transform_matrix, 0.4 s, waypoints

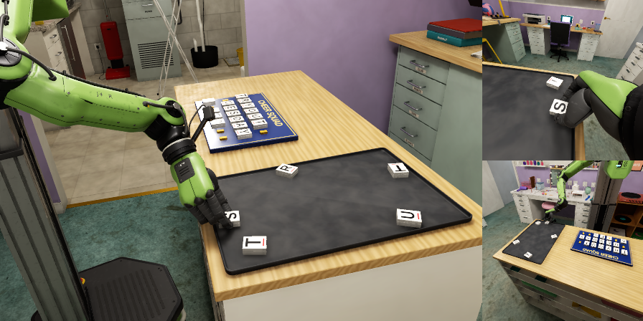R 277 -556 901, 43 -19 -88, -39 -92 1, 15, tips 15 26 124, 15 68 125, 7 44 72, -10 40 64. Base. Camera 58 -1112 1344, 37 80 -48, 89 -45 -7
matrix: 0.812 -0.395 0.430 0.277 -0.345 -0.919 -0.192 -0.556 0.471 0.007 -0.882 0.901; gripper: 0.015; thumb: 0.015 0.026 0.124; index: 0.015 0.068 0.125; middle: 0.007 0.044 0.072; ring: -0.010 0.040 0.064
base: 0.000 0.000 0.000

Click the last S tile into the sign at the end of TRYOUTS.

matrix: 0.806 -0.384 0.451 0.277 -0.303 -0.921 -0.243 -0.556 0.509 0.060 -0.859 0.939; gripper: 0.000; thumb: 0.016 0.033 0.122; index: 0.016 0.062 0.124; middle: 0.007 0.044 0.068; ring: -0.010 0.040 0.060
